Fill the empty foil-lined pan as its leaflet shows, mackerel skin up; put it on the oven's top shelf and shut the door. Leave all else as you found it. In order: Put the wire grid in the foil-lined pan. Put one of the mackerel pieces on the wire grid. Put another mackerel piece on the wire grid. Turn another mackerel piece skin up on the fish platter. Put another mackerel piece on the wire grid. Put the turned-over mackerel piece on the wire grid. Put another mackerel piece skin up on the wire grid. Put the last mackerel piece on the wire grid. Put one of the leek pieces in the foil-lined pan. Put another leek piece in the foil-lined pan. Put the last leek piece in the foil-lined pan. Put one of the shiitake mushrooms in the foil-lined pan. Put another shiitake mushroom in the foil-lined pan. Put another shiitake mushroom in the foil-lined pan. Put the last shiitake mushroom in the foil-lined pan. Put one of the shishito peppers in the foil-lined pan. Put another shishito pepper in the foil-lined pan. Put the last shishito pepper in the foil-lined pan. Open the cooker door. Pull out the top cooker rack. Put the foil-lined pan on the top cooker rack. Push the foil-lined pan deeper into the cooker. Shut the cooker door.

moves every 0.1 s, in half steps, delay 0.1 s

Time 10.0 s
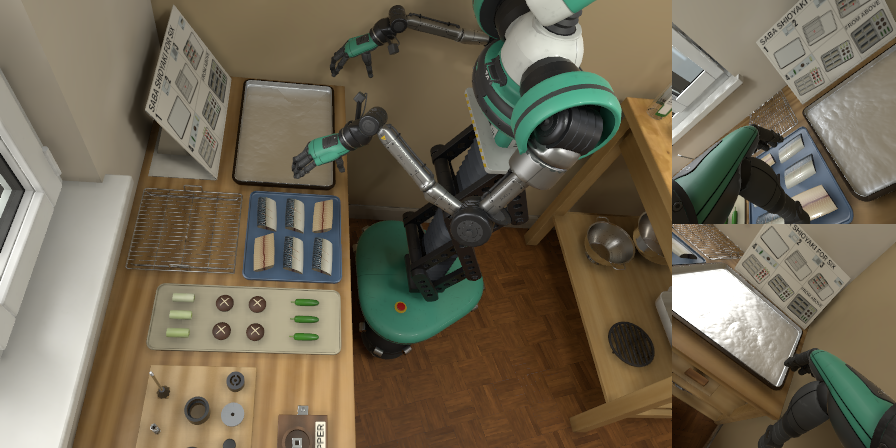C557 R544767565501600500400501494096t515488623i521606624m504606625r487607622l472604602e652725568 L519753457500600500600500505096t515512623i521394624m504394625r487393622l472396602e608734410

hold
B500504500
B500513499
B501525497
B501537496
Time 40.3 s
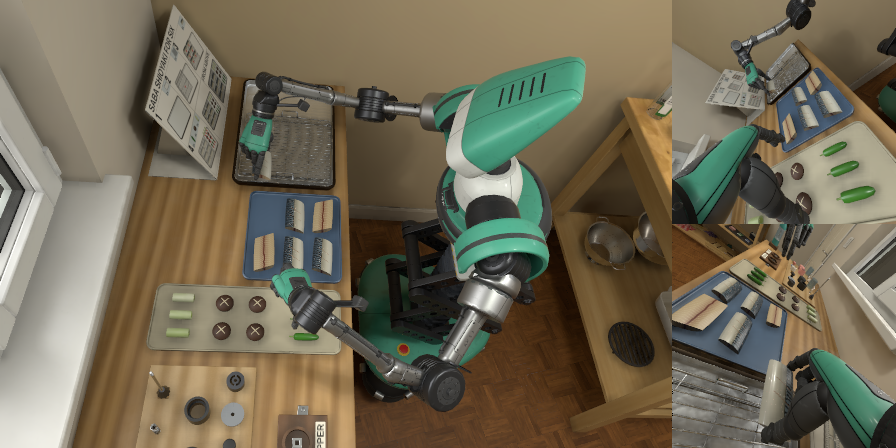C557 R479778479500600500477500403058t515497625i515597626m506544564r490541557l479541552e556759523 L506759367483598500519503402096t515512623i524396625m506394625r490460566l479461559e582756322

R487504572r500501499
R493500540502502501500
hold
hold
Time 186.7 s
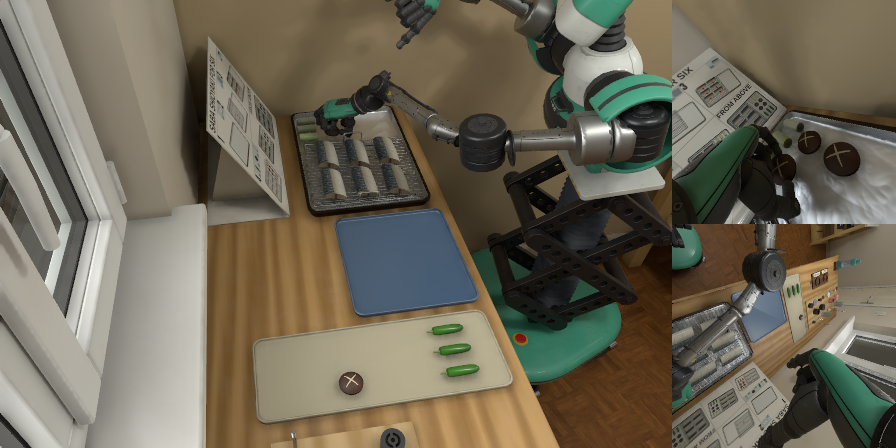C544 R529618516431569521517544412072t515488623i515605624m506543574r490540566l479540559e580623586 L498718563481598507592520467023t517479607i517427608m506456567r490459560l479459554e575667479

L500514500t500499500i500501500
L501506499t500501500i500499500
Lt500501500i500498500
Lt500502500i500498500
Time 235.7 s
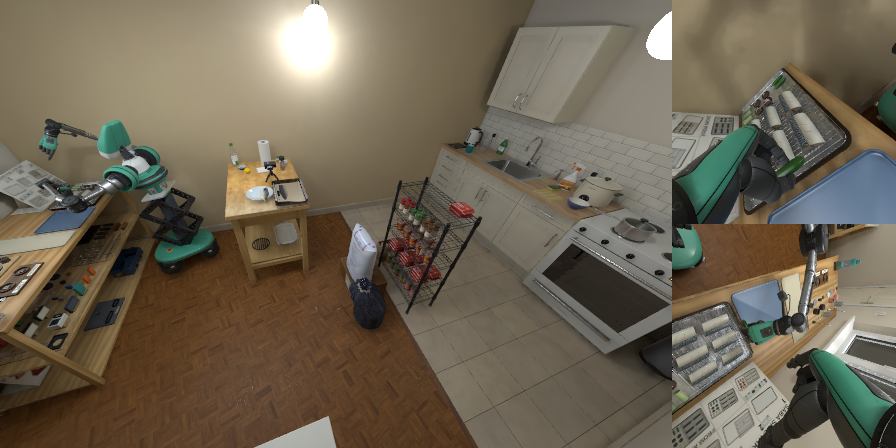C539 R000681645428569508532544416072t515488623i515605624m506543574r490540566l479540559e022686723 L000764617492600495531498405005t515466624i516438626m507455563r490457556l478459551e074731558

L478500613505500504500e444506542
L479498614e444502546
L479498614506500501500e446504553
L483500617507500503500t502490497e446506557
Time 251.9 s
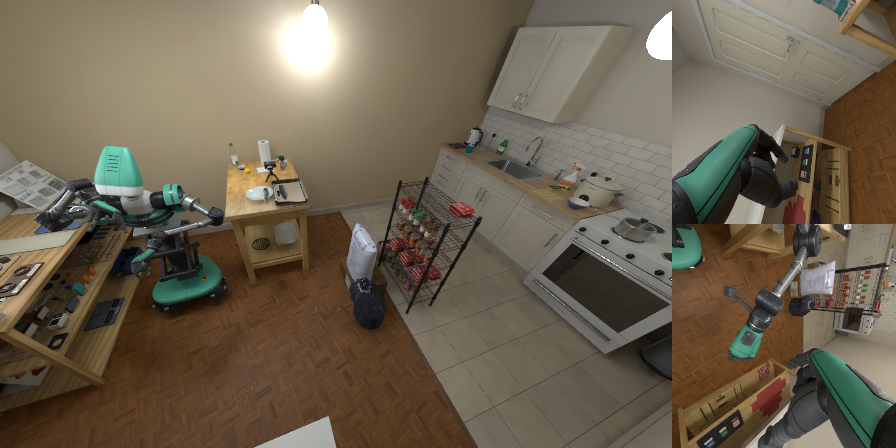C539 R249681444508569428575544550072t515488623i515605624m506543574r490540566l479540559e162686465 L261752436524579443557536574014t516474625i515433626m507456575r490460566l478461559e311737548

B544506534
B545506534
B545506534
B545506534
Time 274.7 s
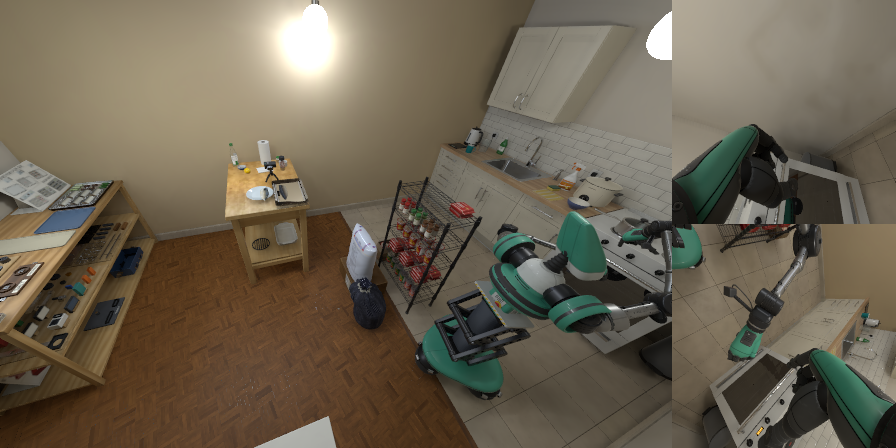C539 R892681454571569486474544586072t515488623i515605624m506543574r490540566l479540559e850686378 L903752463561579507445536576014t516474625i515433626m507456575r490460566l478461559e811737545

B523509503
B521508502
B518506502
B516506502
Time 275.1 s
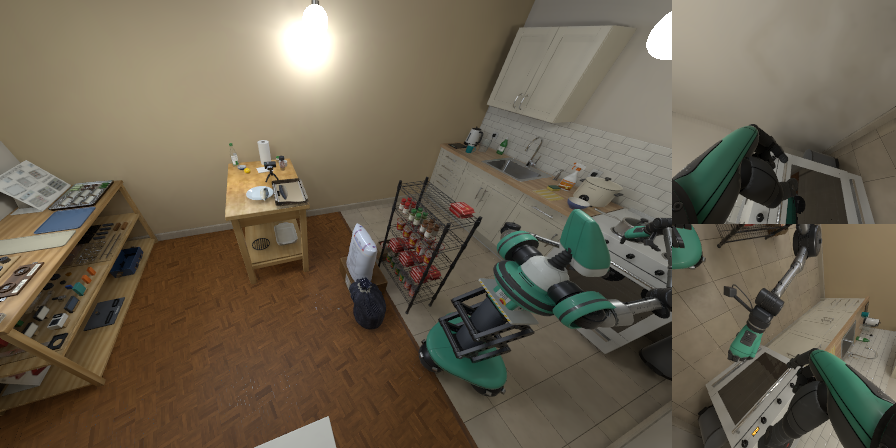C539 R901681461571569487473544585072t515488623i515605624m506543574r490540566l479540559e859686384 L913752469561579508445536575014t516474625i515433626m507456575r490460566l478461559e819737550

B514505502
B512505501
B509503501
B507503501
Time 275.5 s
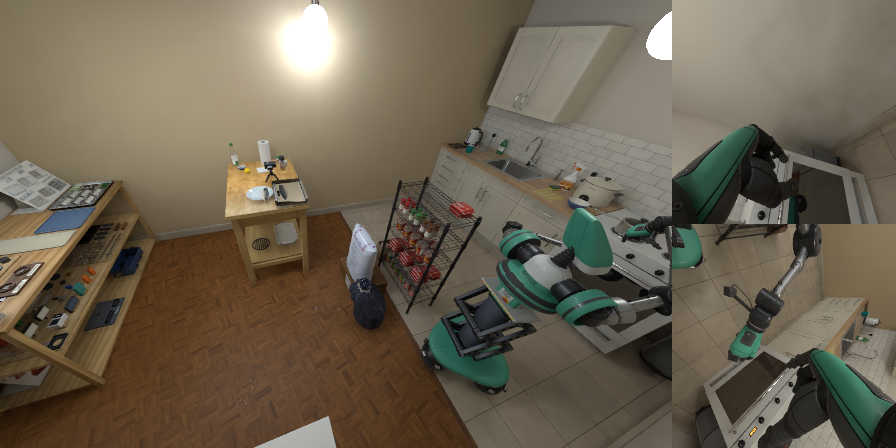C539 R906681464571569487472544585072t515488623i515605624m506543574r490540566l479540559e865686387 L918752472561579508444536575014t516474625i515433626m507456575r490460566l478461559e824737553

B505502501
hold
hold
hold
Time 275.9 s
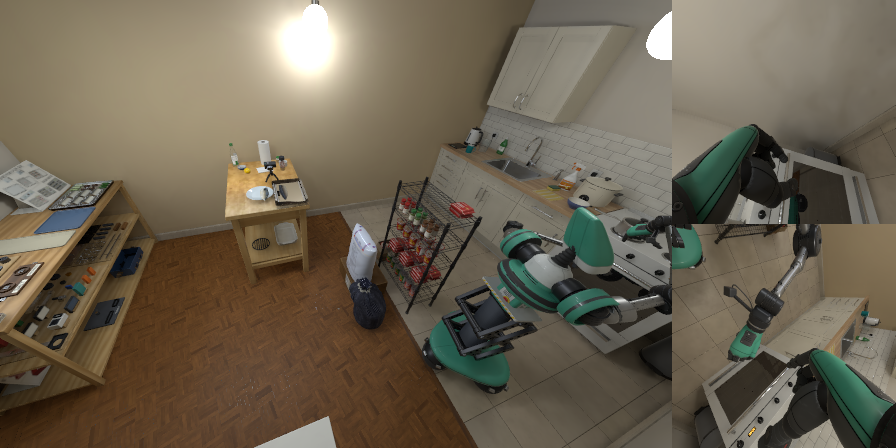C539 R908682465571569487472544585072t515488623i515605624m506543574r490540566l479540559e867686389 L919752474561579508444536575014t516474625i515433626m507456575r490460566l478461559e825737554

hold
hold
hold
hold
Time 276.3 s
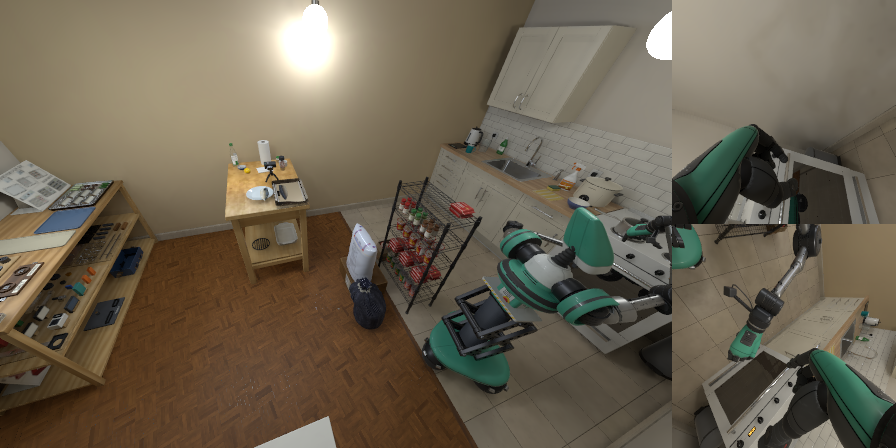C539 R908681465571569488472544585072t515488623i515605624m506543574r490540566l479540559e867686389 L919752473561579508444536575014t516474625i515433626m507456575r490460566l478461559e825737554

hold
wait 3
R500504500 L500504500
R503516501e511528510 L500516500e502530496
R504530500e519552516 L500532500e507556496
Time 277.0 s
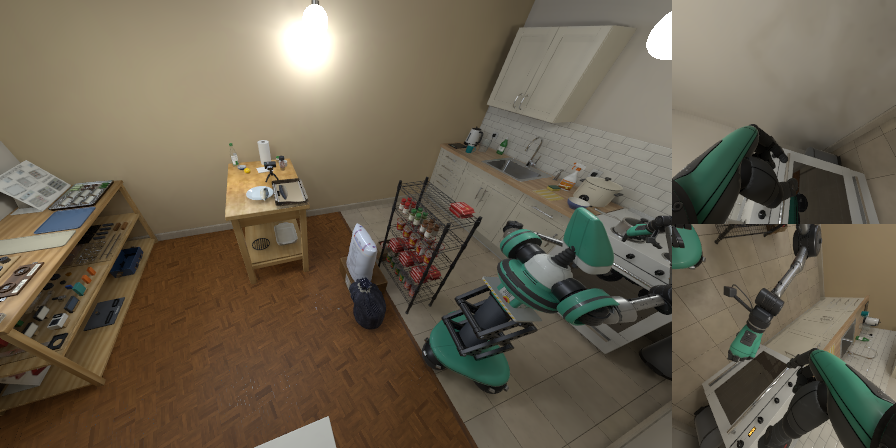C539 R908682465571569488472544585072t515488623i515605624m506543574r490540566l479540559e867686389 L919753474561579508444536575014t516474625i515433626m507456575r490460566l478461559e825737554

R506548501499500503500e524570520 L502550499499500503500e510576496
R507554500e526572515 L504556500e510578496
R504558502e526572512 L502560499e508578497
R500552500e523566511 L500552500e509574499
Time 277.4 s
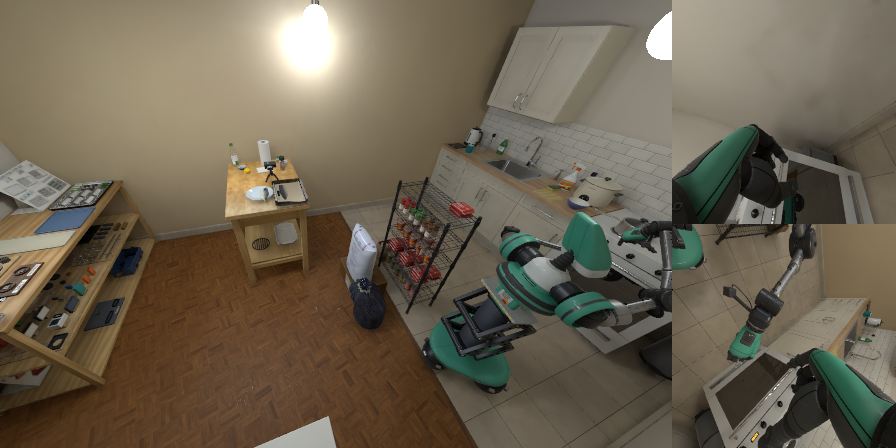C539 R909691465571570488472544585072t515488623i515605624m506543574r490540566l479540559e871699391 L920762473560579508444535575014t516474625i515433626m507456575r490460566l478461559e827750553

R499546498e522560512 L500544500500500500500e512568500
R500542500e519556512 L500542500e514566500
R500544500e520558513 L499546498e514568500
R500544500e520558513 L500544500e514568500
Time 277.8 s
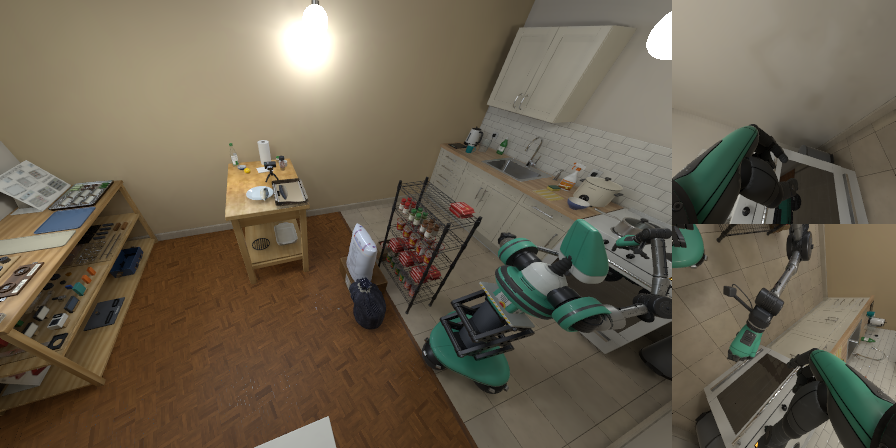C539 R909701465571570488472544585072t515488623i515605624m506543574r490540566l479540559e876712393 L920772474560580508444535575014t516474625i515433626m507456575r490460566l478461559e829765553

R500544500e520556513 L500542500e514566500
R500542500e519554512 L499542498e516566499
R497540499e518552514 L499540498e519566500
R497540499e518554514 L500540500e519568500
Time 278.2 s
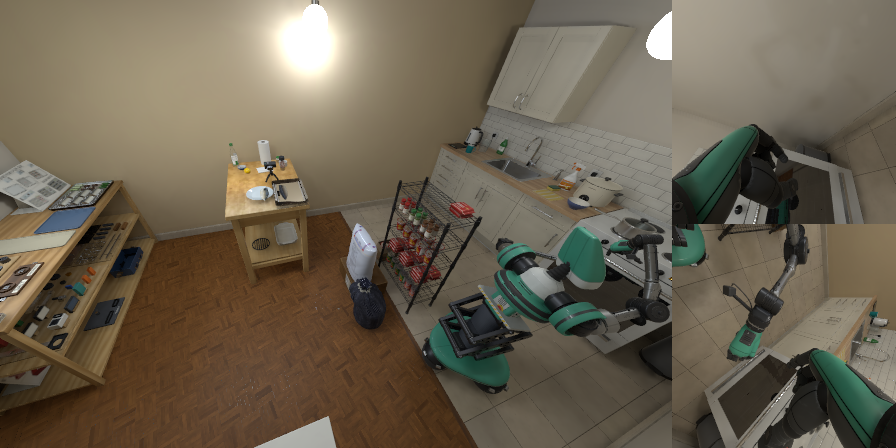C539 R910711465571570488472544585072t515488623i515605624m506543574r490540566l479540559e880724396 L920782473560580508444535575014t516474625i515433626m507456575r490460566l478461559e831779554

R497542499e519556516 L500542500e520570497
R497538499e518552514 L500538500e520570497
R494534499e516544511 L497534499e521568496
R493526500e513532506 L497526499502500499500e526566496
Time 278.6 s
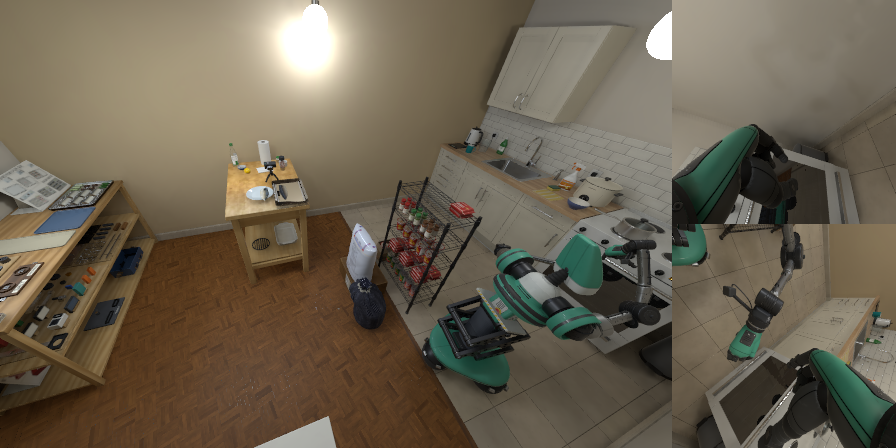C539 R909719465571570488472544585072t515488623i515605624m506543574r490540566l479540559e884736399 L920790474560580508444535575014t516474625i515433626m507456575r490460566l478461559e835793554

R492514498e508520505 L497514499e527556495
R492502498501500497500e501506502 L497500499501500497500e517532494
L497494499e505510497
R496496500
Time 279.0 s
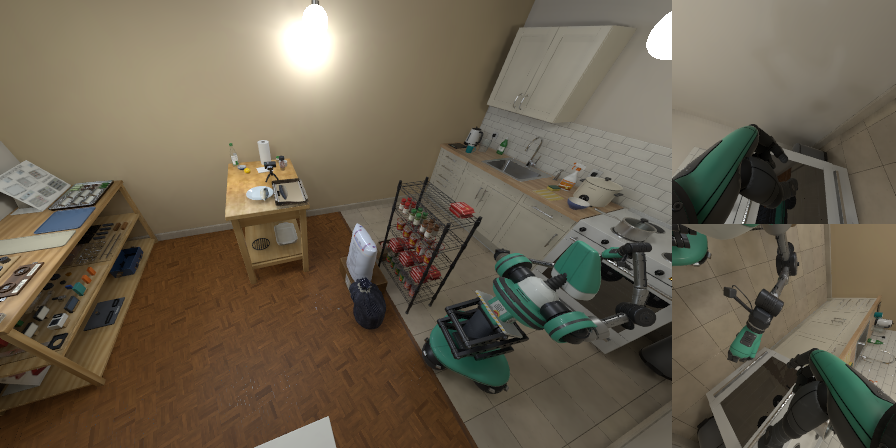C539 R908723465571569488472544585072t515488623i515605624m506543574r490540566l479540559e886740400 L919794474561579508444535575014t516474625i515433626m507456575r490460566l478461559e840804553

R500502500
hold
hold
hold
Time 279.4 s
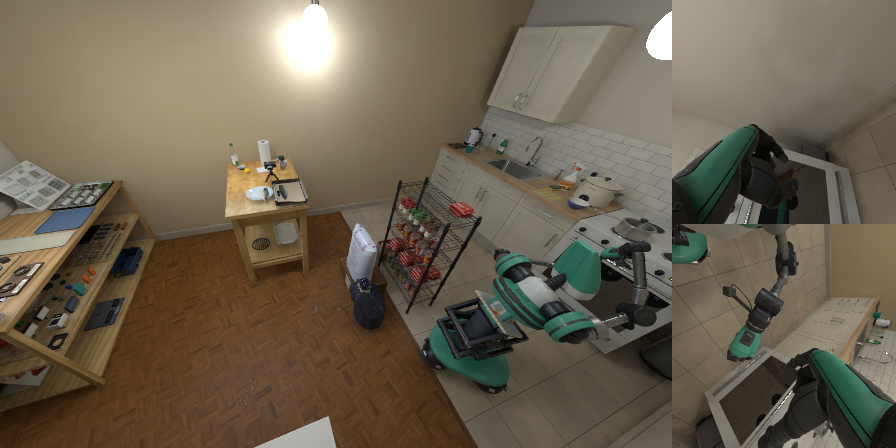C539 R908722465572569488472544585072t515488623i515605624m506543574r490540566l479540559e886740400 L919793474561579508444536575014t516474625i515433626m507456575r490460566l478461559e840804552

B502501500
B506503499
L500502500 B511505498
B515507498
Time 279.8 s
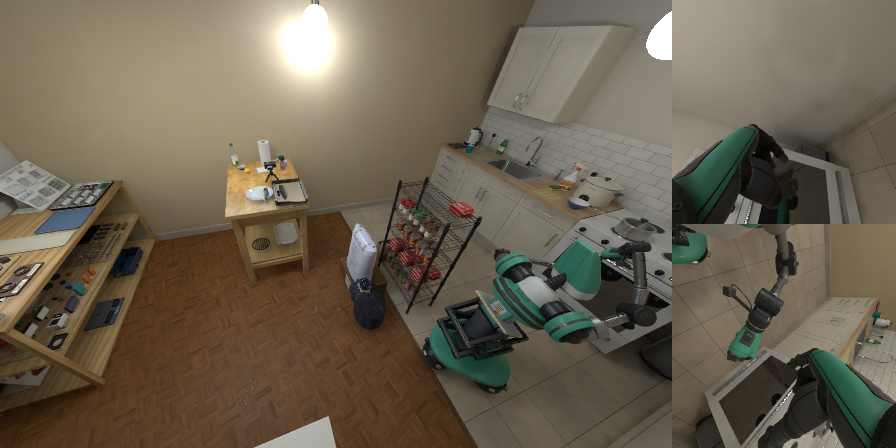C539 R908722465572568488472544585072t515488623i515605624m506543574r490540566l479540559e887740400 L920793474562578508444536575014t516474625i515433626m507456575r490460566l478461559e841804553

B519508498
B523510497
B527512496
B530514495
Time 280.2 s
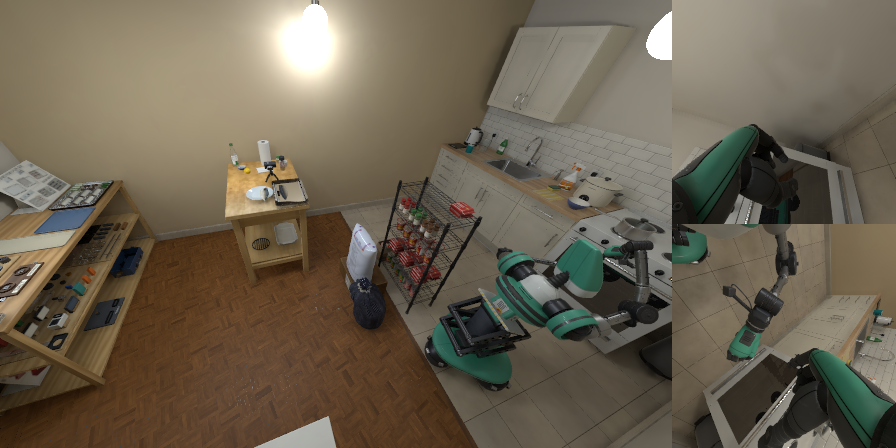C539 R915722468572569487473544586072t515488623i515605624m506543574r490540566l479540559e894740404 L927793477561579508445536575014t516474625i515433626m507456575r490460566l478461559e848804557

B532515495
B534516495
B536516495
B538516495
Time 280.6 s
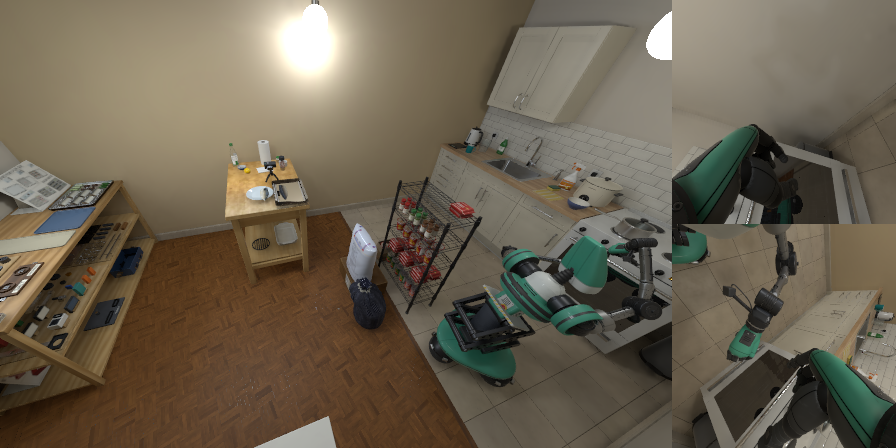C539 R928722474571569486474544586072t515488623i515605624m506543574r490540566l479540559e905740410 L939793483561579507446536576014t516474625i515433626m507456575r490460566l478461559e862804563

B538517495
B538517495
B537517495
B536516495
